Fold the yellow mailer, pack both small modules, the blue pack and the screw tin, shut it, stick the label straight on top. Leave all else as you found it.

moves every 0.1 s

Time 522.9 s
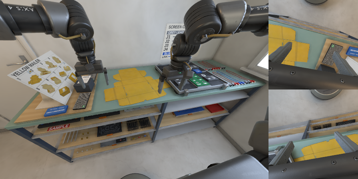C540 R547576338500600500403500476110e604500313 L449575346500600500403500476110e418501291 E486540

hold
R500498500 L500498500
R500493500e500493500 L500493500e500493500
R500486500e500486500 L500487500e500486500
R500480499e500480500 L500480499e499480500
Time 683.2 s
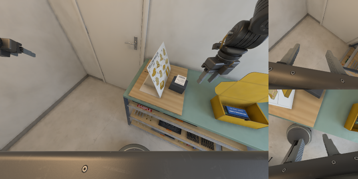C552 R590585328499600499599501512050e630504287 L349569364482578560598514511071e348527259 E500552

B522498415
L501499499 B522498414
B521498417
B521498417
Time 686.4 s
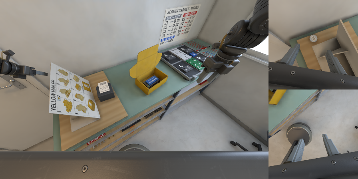C552 R590585328499600500599501512050e632504285 L344603362504580560600500493071e345543259 E500552

L502562519500505497500
L504560525
L506558529
L508555530
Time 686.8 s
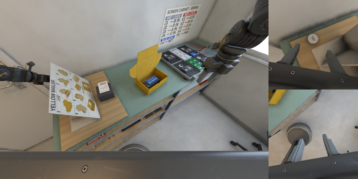C552 R590585328499600500599501512050e632504285 L345627371509580559599498488071e348549271 E500552

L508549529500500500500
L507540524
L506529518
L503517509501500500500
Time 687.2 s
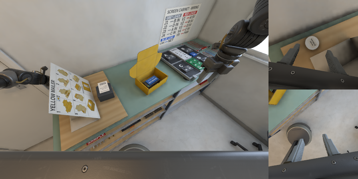C552 R589585328499600500599501512050e632504284 L348644381510580559599497488071e355558285 E500552

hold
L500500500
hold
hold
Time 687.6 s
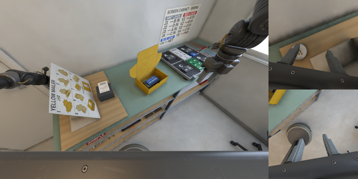C552 R590585328499600500599501512050e632504285 L348645382510580560599497488071e356559286 E500552

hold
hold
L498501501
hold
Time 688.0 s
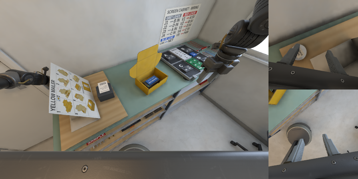C552 R590585328499600500599501512050e632504285 L347645382510580560599497488071e356559286 E500552

hold
hold
L487505492496491500500
L475510486493483501500
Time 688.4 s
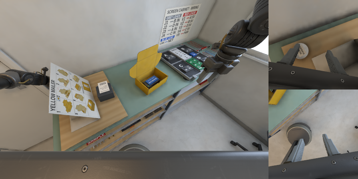C552 R589585328499600500599501512050e632504285 L346646381508581559600497491071e356560286 E500552

L474516489493483501500
L483518497495489501500
L492517504
L498515507
